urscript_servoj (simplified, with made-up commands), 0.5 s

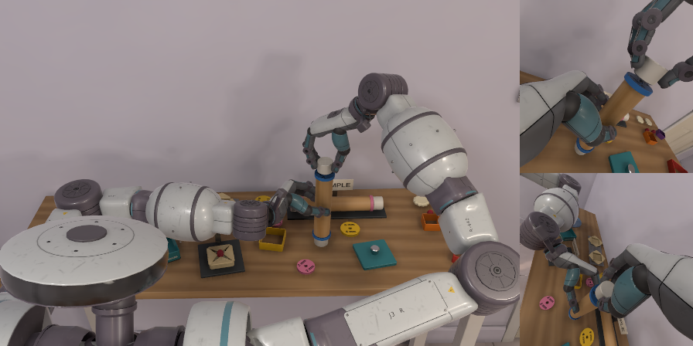R joints -25 105 88 98 122 -82 -31, 655 -406 280, 1 1 -100, 50 87 1, 30, tips 21 33 153, 33 83 155, 9 84 154. L joints 122 5 -88 110 20 -68 150, 656 -399 142, 17 -88 -45, -98 -18 -1, 36, tips 22 -29 153, 34 -85 154, 9 -86 154. Torso joints 277. Camera -388 -297 1015, 81 5 -59, 3 -100 -3
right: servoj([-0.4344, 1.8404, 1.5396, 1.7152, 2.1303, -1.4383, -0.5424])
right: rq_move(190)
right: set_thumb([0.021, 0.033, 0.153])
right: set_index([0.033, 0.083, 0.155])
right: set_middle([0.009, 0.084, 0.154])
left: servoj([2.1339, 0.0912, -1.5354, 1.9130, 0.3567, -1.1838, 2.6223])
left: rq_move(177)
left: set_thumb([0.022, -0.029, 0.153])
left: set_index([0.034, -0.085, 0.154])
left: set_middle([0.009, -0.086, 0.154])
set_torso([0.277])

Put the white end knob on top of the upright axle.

right: servoj([-0.4266, 1.8257, 1.5282, 1.7417, 2.0930, -1.4082, -0.4735])
right: rq_move(222)
right: set_thumb([0.025, 0.069, 0.139])
right: set_index([0.031, 0.062, 0.148])
right: set_middle([0.008, 0.065, 0.147])
left: servoj([2.1321, 0.0897, -1.5388, 1.9097, 0.3562, -1.1830, 2.6212])
left: rq_move(209)
left: set_thumb([0.022, -0.066, 0.141])
left: set_index([0.031, -0.067, 0.149])
left: set_middle([0.008, -0.066, 0.147])
